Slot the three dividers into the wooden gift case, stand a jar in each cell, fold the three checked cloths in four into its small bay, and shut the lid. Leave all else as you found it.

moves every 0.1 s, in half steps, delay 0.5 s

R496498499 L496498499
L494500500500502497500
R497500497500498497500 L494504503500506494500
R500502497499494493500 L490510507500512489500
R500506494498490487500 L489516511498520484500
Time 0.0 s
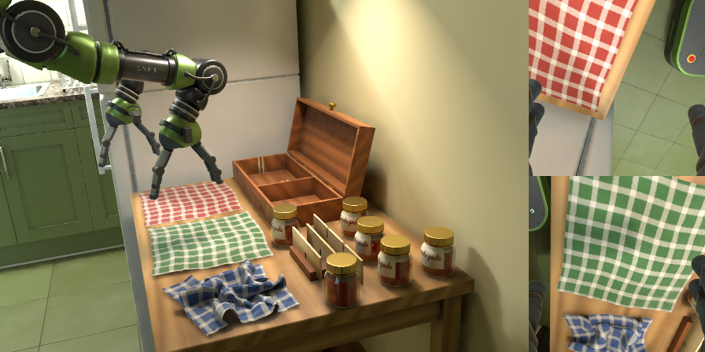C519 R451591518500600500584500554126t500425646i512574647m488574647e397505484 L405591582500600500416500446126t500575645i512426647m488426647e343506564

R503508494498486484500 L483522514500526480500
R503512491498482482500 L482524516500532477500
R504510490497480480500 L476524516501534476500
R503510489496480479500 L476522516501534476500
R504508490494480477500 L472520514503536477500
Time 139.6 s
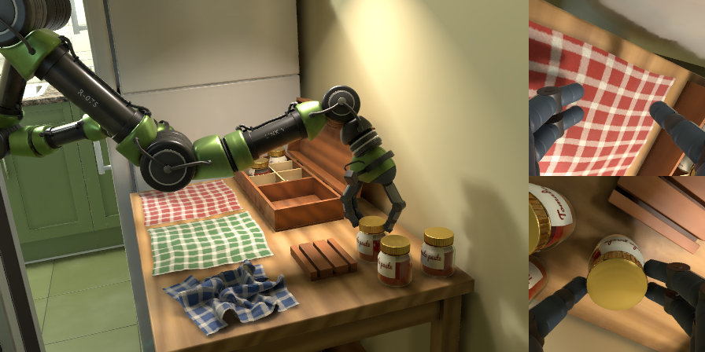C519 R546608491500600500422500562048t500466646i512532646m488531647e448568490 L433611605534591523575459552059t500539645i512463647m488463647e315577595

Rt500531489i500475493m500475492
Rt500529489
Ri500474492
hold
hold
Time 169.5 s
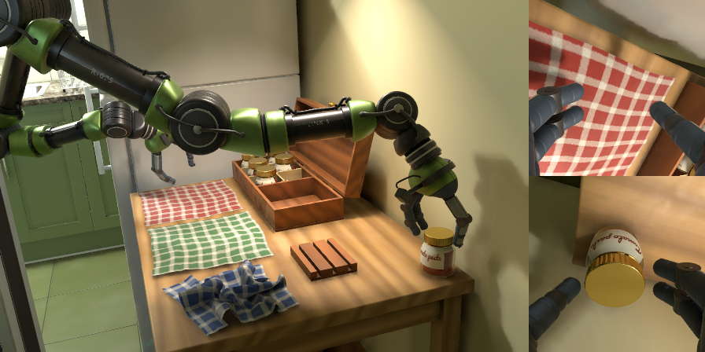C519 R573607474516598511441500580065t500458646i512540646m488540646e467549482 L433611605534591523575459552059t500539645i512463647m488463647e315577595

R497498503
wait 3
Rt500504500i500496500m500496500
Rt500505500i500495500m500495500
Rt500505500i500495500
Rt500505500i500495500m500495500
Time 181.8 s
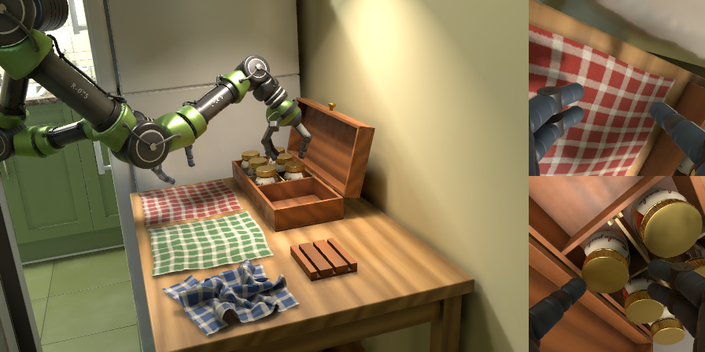C519 R508598585506598518404500527055t500464645i512535646m488535646e426568524 L432611605534591522576459551059t500539645i512463647m488463647e316579601

L507498496 B496504495
hold
hold
hold
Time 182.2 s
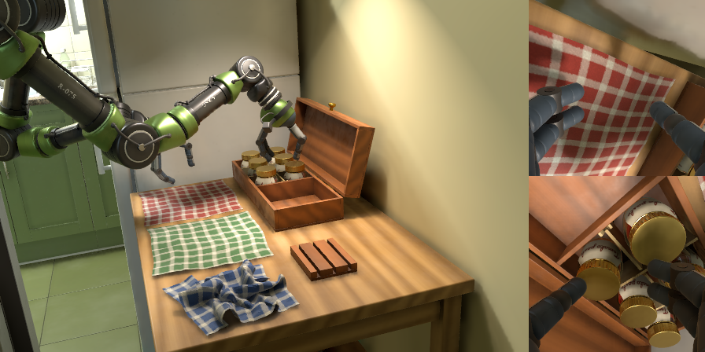C519 R505598583506598518405500531055t500464645i512535646m488535646e421568525 L432611605534591522576459551059t500539645i512463647m488463647e317581606

hold
R499496499
R499490499e500492500 Le500492500
R499484499e500484500 L499500499e497484500
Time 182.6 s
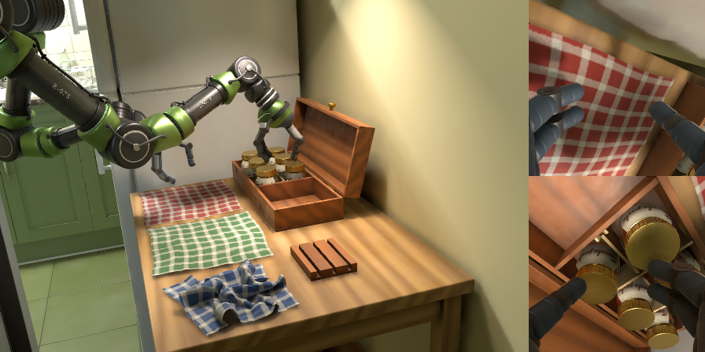C519 R504598582507598518405500532055t500464645i512535646m488535646e419568526 L432611605534591522575459551059t500539645i512463647m488463647e319582608

R499476499e500476500 Le497474500
R499470499e500468500 Le497468500
R497462497e500462500 Le496462501
R497456497e500456500 Le496456501
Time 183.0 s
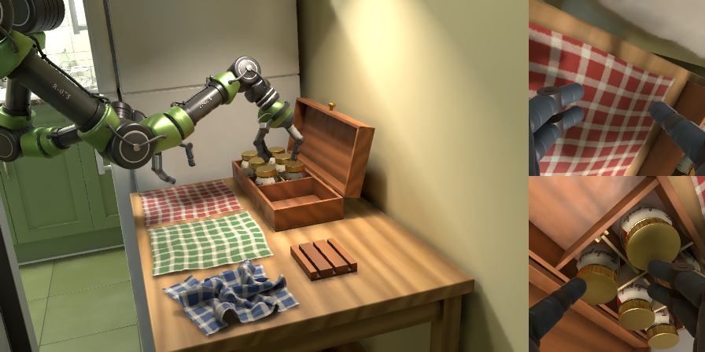C519 R504598582506598518405500532055t500464645i512535646m488535646e419568526 L433611605534591522575459552059t500539645i512463647m488463647e319582608

R497450497e500452500 Le496450501
R499446499e501446501 Le497446500
R499444499e501444501 Le500444500
R499442499e501442501 Le500444500
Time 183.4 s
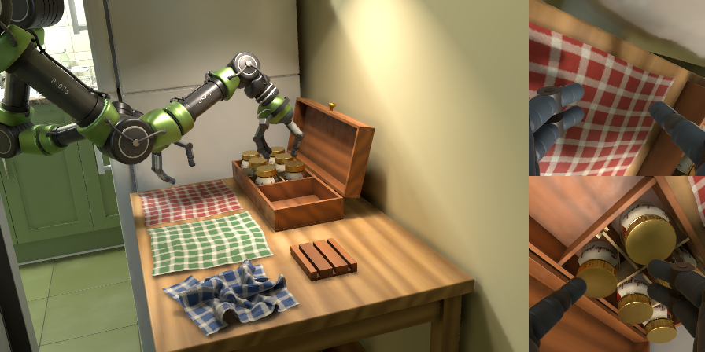C519 R504595582507598518405500532055t500464645i512535646m488535646e419565526 L433611605534591522575459551059t500539645i512463647m488463647e318579608

R499444499e500444500 Le501444499
R499444499e500444500 Le503446500
R499448499e500448500 Le504450499
R497452497e500452500 Le504454499
